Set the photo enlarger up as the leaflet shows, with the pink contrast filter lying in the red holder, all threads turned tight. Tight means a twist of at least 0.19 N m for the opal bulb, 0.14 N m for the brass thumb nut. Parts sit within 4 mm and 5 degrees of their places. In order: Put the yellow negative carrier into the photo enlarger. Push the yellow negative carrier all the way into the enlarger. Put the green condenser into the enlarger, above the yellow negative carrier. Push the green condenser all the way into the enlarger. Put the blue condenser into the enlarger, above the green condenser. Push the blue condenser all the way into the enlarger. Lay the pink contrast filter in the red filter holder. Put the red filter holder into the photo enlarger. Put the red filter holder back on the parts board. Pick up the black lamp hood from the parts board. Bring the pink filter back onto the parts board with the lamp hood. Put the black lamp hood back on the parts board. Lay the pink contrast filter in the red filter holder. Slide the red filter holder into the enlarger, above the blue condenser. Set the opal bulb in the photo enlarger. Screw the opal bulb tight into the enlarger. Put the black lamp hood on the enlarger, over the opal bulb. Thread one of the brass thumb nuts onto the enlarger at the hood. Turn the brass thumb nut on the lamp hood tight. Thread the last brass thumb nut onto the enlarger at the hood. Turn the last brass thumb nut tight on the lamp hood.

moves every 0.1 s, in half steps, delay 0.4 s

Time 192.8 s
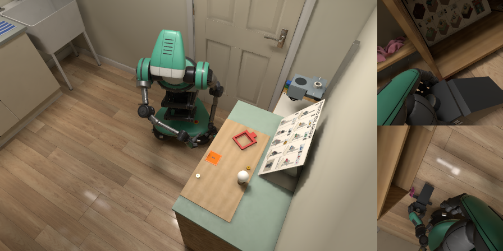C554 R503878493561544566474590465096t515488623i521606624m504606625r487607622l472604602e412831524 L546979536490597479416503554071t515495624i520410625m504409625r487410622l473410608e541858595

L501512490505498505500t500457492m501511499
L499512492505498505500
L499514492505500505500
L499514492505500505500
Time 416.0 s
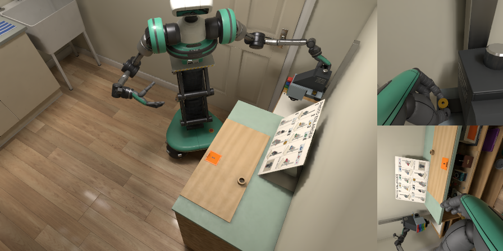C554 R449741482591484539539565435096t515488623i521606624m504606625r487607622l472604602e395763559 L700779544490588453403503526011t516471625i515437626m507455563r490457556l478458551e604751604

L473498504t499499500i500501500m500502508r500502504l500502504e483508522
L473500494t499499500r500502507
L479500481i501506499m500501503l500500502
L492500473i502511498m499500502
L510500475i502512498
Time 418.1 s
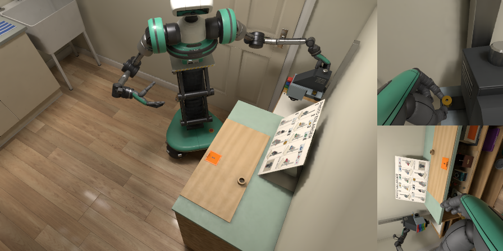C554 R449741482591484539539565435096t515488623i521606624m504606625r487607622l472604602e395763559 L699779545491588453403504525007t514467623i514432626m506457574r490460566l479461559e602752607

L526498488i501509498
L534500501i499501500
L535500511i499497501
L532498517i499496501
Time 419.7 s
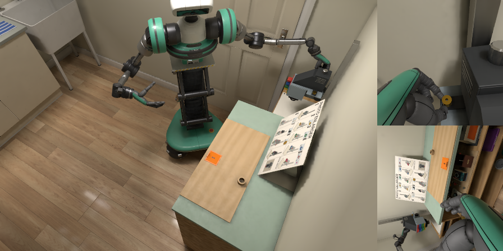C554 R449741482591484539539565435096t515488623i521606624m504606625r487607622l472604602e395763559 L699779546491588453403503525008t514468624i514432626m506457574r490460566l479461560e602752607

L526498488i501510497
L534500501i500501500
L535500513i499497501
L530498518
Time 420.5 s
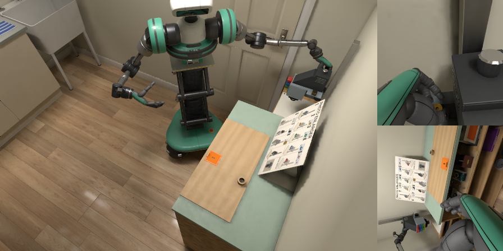C554 R449741482591484539539565435096t515488623i521606624m504606625r487607622l472604602e395763559 L702779541490587453403503526012t518474625i515437625m506457574r490460566l479461560e607749602

L489502521t495482497
L493500507t499494499
L498498500t501502500
Lt502505501
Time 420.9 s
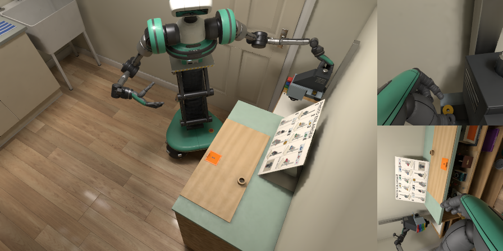C554 R449741481591483539540565435096t515488623i521606624m504606625r487607622l472604602e395763559 L704778545490587453403503526020t518482626i515437625m506457574r490460566l479461560e607748603

L498500500
L487500494
L475500488
L468500485
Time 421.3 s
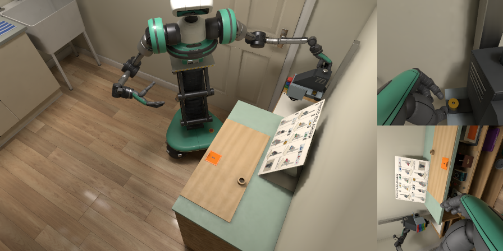C554 R449741482591484539539565435096t515488623i521606624m504606625r487607622l472604602e395763559 L703779548490587453403503526005t513467623i515437625m506457574r490460566l479461560e606750605

L468500483
L473500480
L478502471i501507499
L492502469i502512498
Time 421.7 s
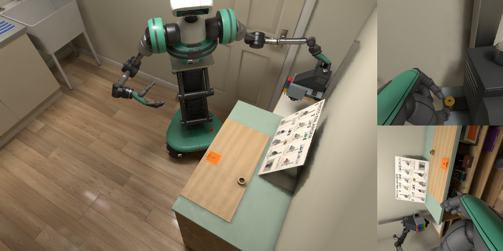C554 R449741482591484539539565435096t515488623i521606624m504606625r487607622l472604602e395764559 L700779546490588453403503526009t515471624i515436625m506457574r490460566l479461560e603752606

L510500473i502514498
L526496488i501509498
L534498503i500501500
L535500513i499497501
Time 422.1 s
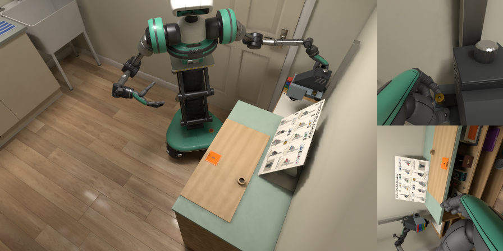C554 R450741482591484539539565435096t515488623i521606624m504606625r487607622l472604602e395763559 L696779543491588453403504525014t515471624i514426627m506457574r490460566l479461560e601754607

L532500519
L525500524
L520498529t496494499
L505500533t494489498
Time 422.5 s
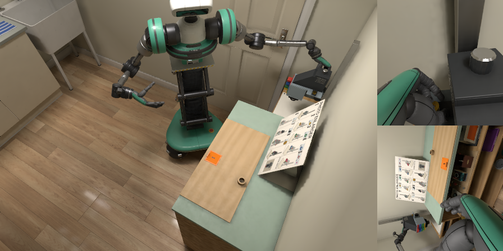C554 R449741482591484539539565435096t515488623i521606624m504606625r487607622l472604602e395763559 L701779540490588453403503526008t515471624i516439625m506457574r490460566l479461560e606750602

L490500531t493484498
L478502513t495483497e480512525
L471500494t499494499
L466500485t501502500
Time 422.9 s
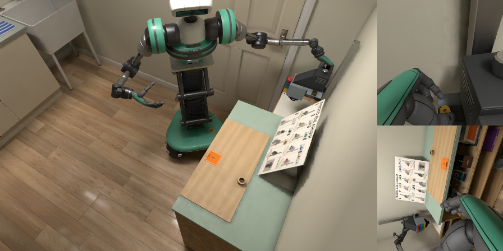C554 R449742481591483539539565435096t515488623i521606624m504606625r487607622l472604602e395764559 L704779543490587453403503526021t520482626i515436626m506457574r490460566l479461560e607749602

L468498485t502505501
L475500480t502504501
L480502473
L492502469i502512498
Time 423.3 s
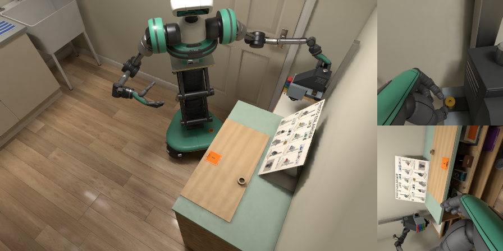C554 R450741482591484539539565435096t515488623i521606624m504606625r487607622l472604602e395764559 L700779546490588453403503526004t513466623i515436626m506457574r490460566l479461560e603752607

L508500473i502513497
L524496487i501510498
L534498503i500501500
L536500513i499497501
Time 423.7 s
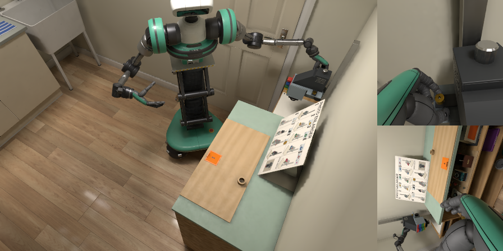C554 R450741482591484539539565435096t515488623i521606624m504606625r487607622l472604602e395764559 L696779542491588453403503525013t515470624i514428627m506457574r490460566l479461560e602753607

L532500517
L525500524
L520500531
L505500535t493490498i500499500
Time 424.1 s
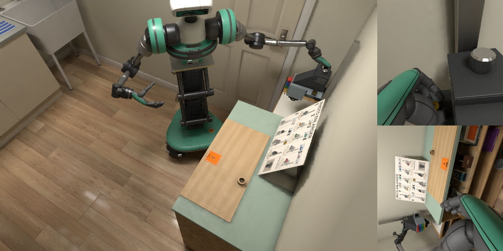C554 R449741482591484539539565435096t515488623i521606624m504606625r487607622l472604602e395764559 L700779540490588453403503526007t515471625i516440624m506457574r490460566l479461560e605751604

L490500531t491485497
L478502515t493483496
L471502494t499494498
L468498485t502502500
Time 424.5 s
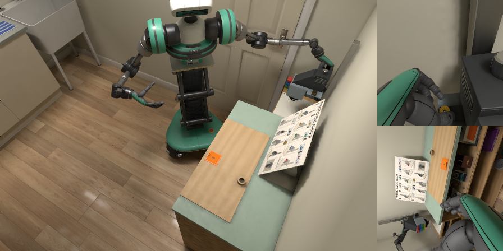C554 R449742481591483539539565435096t515488623i521606624m504606625r487607622l472604602e395764559 L704779544490587452403503526021t521482626i515437625m506457574r490460566l479461560e607749603

L468498483t503504501
L473500480t502504502
L478502473t501502501i501506499
L492502471i501512499
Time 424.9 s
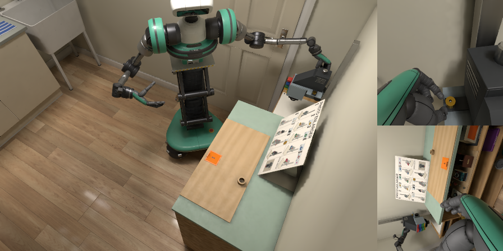C554 R450741482591484539539565435096t515488623i521606624m504606625r487607622l472604602e395764559 L701779547490587452403503526004t512466623i515436625m506457574r490460566l479461560e604751606

L510498475i501513498
L526496488i501510498
L534500501i500501499
L535502511i500497500
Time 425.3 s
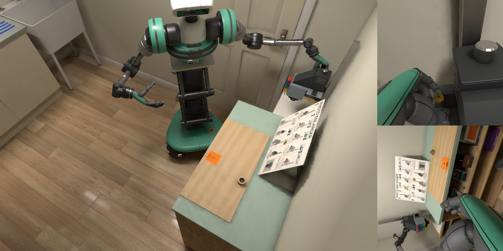C554 R450741482591484539539565435096t515488623i521606624m504606625r487607622l472604602e395764559 L696779543491588453403504525014t515471624i514427627m506457574r490460566l479461560e601754607

L530500518i499496501
L525498524
L520498531t496495499
L505498535t493490498
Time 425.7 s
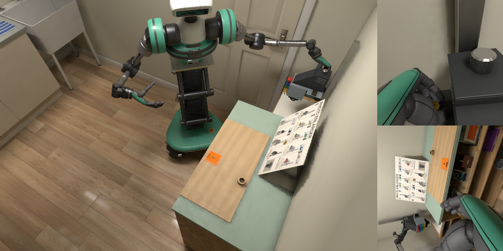C554 R449741482591484539539565435096t515488623i521606624m504606625r487607622l472604602e395764559 L700779540490588453403503526007t515471624i516440624m506457574r490460566l479461560e605751603

L491500533t492485497
L491502521t494484497
L495500507t499495499
Lt502501501
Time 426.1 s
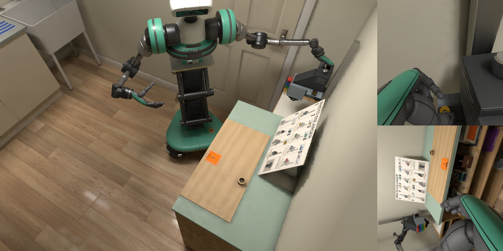C554 R449742481591483539539565435096t515488623i521606624m504606625r487607622l472604602e395764559 L704779544490587453403503526021t520482626i515436625m506457574r490460566l479461560e607749602

Lt502504501
hold
Lt501502500
L492502497e497498508
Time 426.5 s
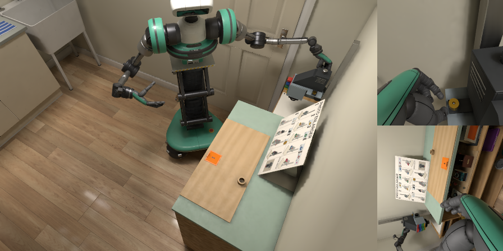C554 R450741482591484539539565435096t515488623i521606624m504606625r487607622l472604602e395764559 L703779548490587452403503526005t512467623i515436625m506457574r490460566l479461560e605750604

L481502489
L472500486
L470498486
L472498484
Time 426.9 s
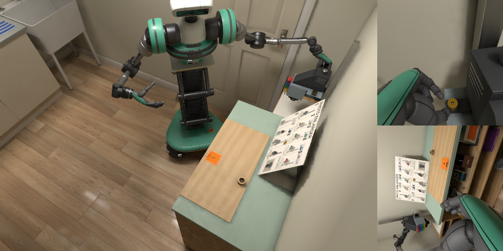C554 R449741482591484539539565435096t515488623i521606624m504606625r487607622l472604602e395764559 L703779548490587453403503526009t515470624i515436625m506457574r490460566l479461560e605750605

L475500474
L484502469i502509498
L500500470i502513498
L517498480i502512497
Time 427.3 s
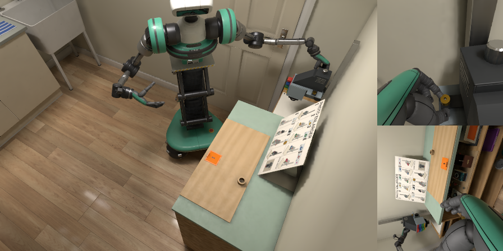C554 R449741482591484539539565435096t515488623i521606624m504606625r487607622l472604602e395763559 L698779546491588453403504525012t515471624i514430626m506457574r490460566l479461560e602753607

L531498494i500504499
L535500507i499499500
L534500517i499497501
L527498520
